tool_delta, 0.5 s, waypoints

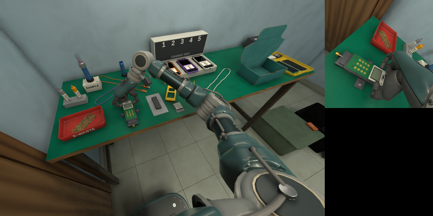R -164 431 381, -1 100 -4, -93 -2 -37, 23, tips 17 20 107, 17 72 108, 7 44 65, -10 41 58, -22 41 52. Camera 454, 0 76 65, 100 0 0

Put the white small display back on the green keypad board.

R500499503500500500505t500497500i500504500m500500500r500500500l501499500
